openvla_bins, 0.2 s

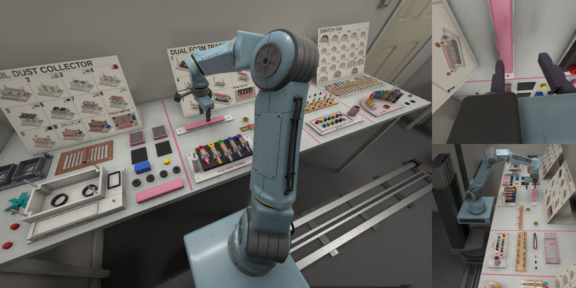R -60 -141 689, 0 67 74, 49 64 -58, 53. Base. Camera 502, 0 -66 -75

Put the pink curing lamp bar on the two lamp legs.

129 126 147 129 140 141 186 128 128 128
